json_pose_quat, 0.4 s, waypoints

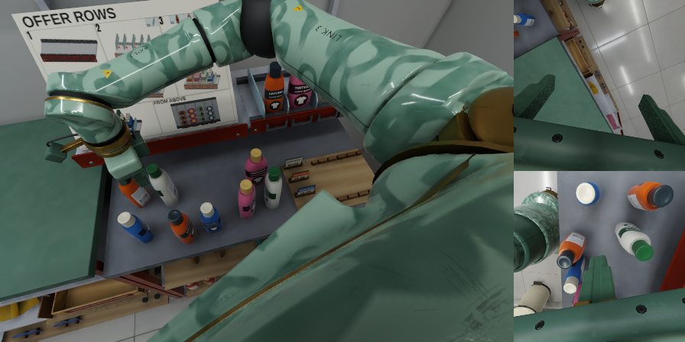R 451 -27 1026, 0 1 -100, 99 -13 0, 0. L 325 380 1349, 1 0 -100, -43 90 0, 110. Base. Head -41 56. Camera 92 -45 1454, 42 -36 -83, -66 -75 0
{"right": {"position": [0.451, -0.027, 1.026], "rotation": [0.005, -0.750, -0.661, -0.002], "gripper": 0.000}, "left": {"position": [0.325, 0.380, 1.349], "rotation": [0.004, -0.221, 0.975, 0.001], "gripper": 0.110}, "base": [0.000, 0.000, 0.000], "head": [-0.717, 0.986]}

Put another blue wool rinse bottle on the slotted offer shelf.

{"right": {"position": [0.452, -0.006, 1.008], "rotation": [0.003, -0.738, -0.675, -0.002]}, "left": {"position": [0.325, 0.379, 1.350], "rotation": [0.004, -0.221, 0.975, 0.002]}}
